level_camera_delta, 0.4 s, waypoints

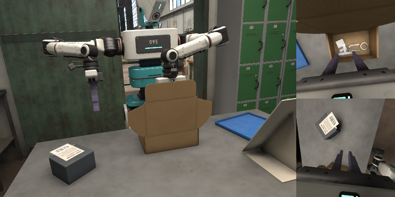R -249 278 844, 6 96 -26, -20 27 94, 22. L 94 326 871, 2 100 -8, -97 0 -23, 55. Base. Camera 460, -2 28 96, 100 6 0

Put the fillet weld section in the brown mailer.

R500500500500500500500 L456516451499502500490 B500500500
